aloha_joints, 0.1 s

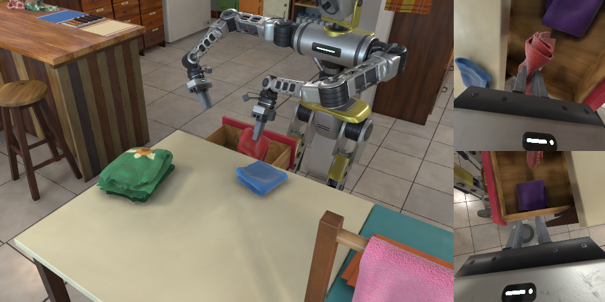R joints 86 95 -108 100 -54 61 -114, 340 -394 884, 15 58 -80, 96 12 26, 26. L joints 82 -9 -106 95 -125 88 27, 372 -106 863, 46 5 -88, -88 -11 -47, 12. Torso joints 411. Base. Camera 1413 631 1659, -63 -54 -56, -65 76 1
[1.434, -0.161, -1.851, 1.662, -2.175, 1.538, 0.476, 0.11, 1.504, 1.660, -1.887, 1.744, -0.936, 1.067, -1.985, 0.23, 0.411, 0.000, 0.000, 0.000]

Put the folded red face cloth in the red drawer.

[1.434, -0.161, -1.850, 1.662, -2.175, 1.539, 0.482, 0.06, 1.504, 1.660, -1.887, 1.744, -0.935, 1.068, -1.985, 0.23, 0.411, 0.000, 0.000, 0.000]
